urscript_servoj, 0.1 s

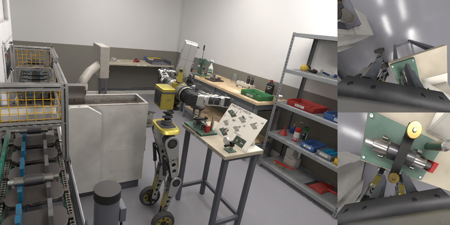R joints 85 1 -95 106 84 -86 -113, 291 72 129, 0 0 -100, 62 -79 0, 42. L joints 127 82 -117 130 -80 95 -71, 313 319 231, 0 1 -100, 88 -47 0, 60. Torso joints 483. Base. Camera -808 -1735 862, 39 86 -33, 92 -38 12
servoj([1.4846, 0.0249, -1.6626, 1.8547, 1.4591, -1.5064, -1.9720]) # right
rq_move(158) # right
servoj([2.2137, 1.4303, -2.0387, 2.2669, -1.4024, 1.6519, -1.2389]) # left
rq_move(116) # left
set_torso([0.483])
set_base([0.000, 0.000, 0.0000])

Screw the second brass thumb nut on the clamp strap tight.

servoj([1.4879, 0.0246, -1.6660, 1.8548, 1.4612, -1.5018, -2.1298]) # right
rq_move(251) # right
set_base([0.000, 0.000, 0.0002])
